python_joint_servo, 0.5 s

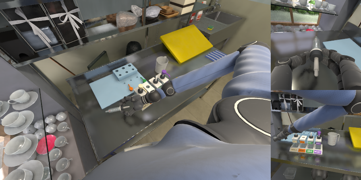R joints 70 67 -119 135 -1 -15 131, 482 -91 106, 30 77 -57, 95 -25 16, 34, tips 0 -29 176, 15 27 178, -15 28 178. Torso joints 849. Head -24 53. Camera 122 -38 806, 55 -24 -80, -40 -92 0
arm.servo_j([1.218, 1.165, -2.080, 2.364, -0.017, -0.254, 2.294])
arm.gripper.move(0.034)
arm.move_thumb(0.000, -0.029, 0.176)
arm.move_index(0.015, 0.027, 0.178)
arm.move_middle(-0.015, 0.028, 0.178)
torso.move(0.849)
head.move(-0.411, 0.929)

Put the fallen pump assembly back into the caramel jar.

arm.servo_j([1.345, 1.212, -2.047, 2.439, -0.149, -0.257, 2.360])
arm.gripper.move(0.019)
arm.move_thumb(0.000, -0.019, 0.173)
arm.move_index(0.015, 0.019, 0.176)
arm.move_middle(-0.015, 0.020, 0.176)
head.move(-0.410, 0.928)
